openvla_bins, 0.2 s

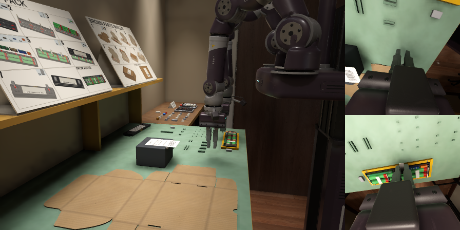R 243 64 1289, -2 98 22, 24 -21 95, 11. L 153 114 1038, 0 98 20, 97 5 -23, 13. Base. Camera 384, 1 -98 -21

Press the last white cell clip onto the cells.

147 134 110 128 128 129 0 128 128 128 128 128 128 35 128 128 128
